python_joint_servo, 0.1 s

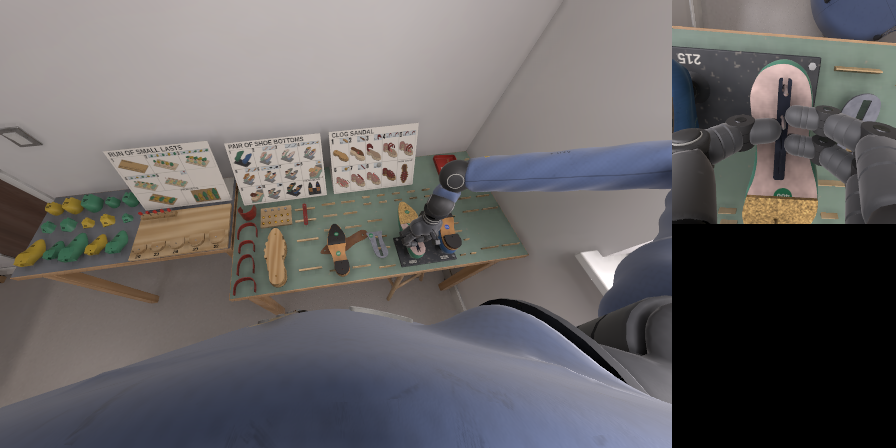R joints 77 58 -116 121 -62 -23 51, 503 -334 106, -2 -1 -100, -14 99 0, 3, tips 0 -14 159, 15 11 160, -15 11 160. Torso joints 945. Base. Camera 122 -9 943, 49 0 -87, -1 -100 0
arm.servo_j([1.351, 1.004, -2.018, 2.116, -1.086, -0.406, 0.897])
arm.gripper.move(0.003)
arm.move_thumb(0.000, -0.014, 0.159)
arm.move_index(0.015, 0.011, 0.160)
arm.move_middle(-0.015, 0.011, 0.160)
torso.move(0.945)
base.move(0.000, 0.000, 0.000)

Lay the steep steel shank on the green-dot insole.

arm.servo_j([1.343, 1.002, -2.020, 2.110, -1.078, -0.411, 0.890])
arm.gripper.move(0.000)
arm.move_thumb(0.000, -0.012, 0.157)
arm.move_index(0.015, 0.009, 0.159)
arm.move_middle(-0.015, 0.009, 0.159)
